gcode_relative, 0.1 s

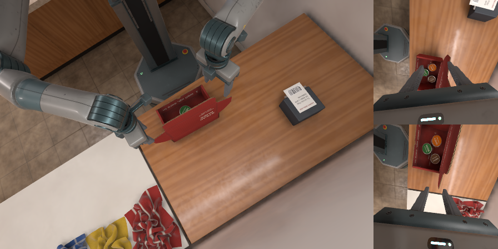R 710 -170 247, -2 0 -100, 99 12 -2, 45. L 657 132 235, -1 -2 -100, 93 38 -2, 79. Base. Camera 957 -9 922, -30 -3 -95, 41 90 -16

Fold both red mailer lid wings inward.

T1 G91 G1 X2.1 Y3.6 Z1.2 A0.0 B0.0 C-0.8 S45.1
T2 G91 G1 X10.6 Y2.3 Z3.3 A-0.1 B0.3 C-4.0 S78.9
